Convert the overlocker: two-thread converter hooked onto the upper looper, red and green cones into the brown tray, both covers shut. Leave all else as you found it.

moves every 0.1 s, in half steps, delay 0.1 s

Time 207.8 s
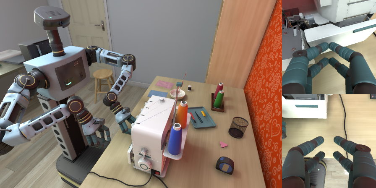C533 R451649376544588484465500406019t518483631i519517631m481517631r481483631e359617355 L484662405558564450435500424001t519508631i519491630m481492630r481508630e475603502

L441452560503508504500t500510500
L436448565503508504500i500495500m500495500
L443456558502508502500r500502500e511466537
L457466544e505476522
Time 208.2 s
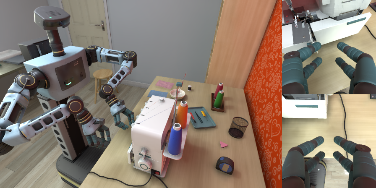C533 R451649376544588484465500406019t518483631i519517631m481517631r481483631e359617354 L475655413555566448432500427031t519524631i519476631m481477631r481523631e477599508

L475480525502502502500i500501500
L488490514t500499500
Lm500501500r500499500
hold
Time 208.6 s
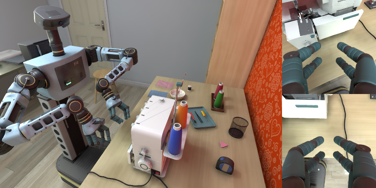C533 R451649376544588483465500406019t518483631i519517631m481517631r481483631e359617355 L470651419553567448430500428031t519524631i519477631m481477631r481523631e478596512

hold
hold
hold
hold
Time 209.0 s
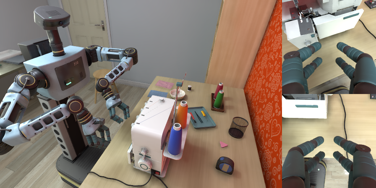C533 R451649376544588483465500406019t518483631i519517631m481517631r481483631e359617355 L469651419553567448430500428030t519523631i519477631m481477631r481523631e478596512

hold
hold
hold
hold
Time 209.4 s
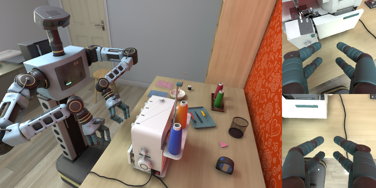C533 R451649376544588483465500406019t518483631i519517631m481517631r481483631e359617355 L469651419553567448430500428030t519523631i519477631m481478631r481523631e478596512

done
